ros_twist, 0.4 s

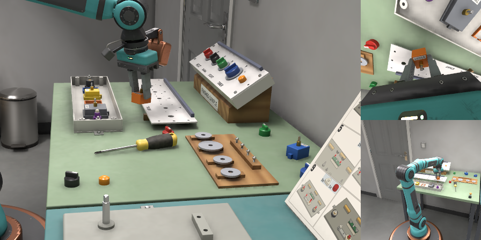R 530 80 81, 11 14 -98, -83 56 -1, 33. Base. Camera 774 -1249 448, -10 95 -31, 99 11 4

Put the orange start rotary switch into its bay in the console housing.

twist: {linear: {x: -0.221, y: 0.133, z: -0.001}, angular: {x: 0.05, y: -0.08, z: -0.88}}
gripper: {position: 0.023}
cmd_vel: {linear: {x: 0.000, y: 0.000}, angular: {z: 0.000}}
